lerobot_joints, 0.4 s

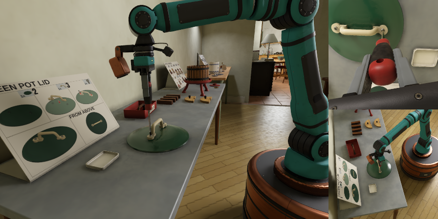R joints 6 15 83 0 81 17, 808 -79 204, 0 0 -100, 39 92 0, 31. Camera 924 527 319, -27 -92 -28, -96 29 -5
{"j1.pos": 6.0, "j2.pos": 15.3, "j3.pos": 82.9, "j4.pos": 0.1, "j5.pos": 81.5, "j6.pos": 17.1, "grip.pos": 28}

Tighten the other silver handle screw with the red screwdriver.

{"j1.pos": 5.9, "j2.pos": 15.4, "j3.pos": 83.0, "j4.pos": -0.3, "j5.pos": 81.5, "j6.pos": 42.4, "grip.pos": 19}
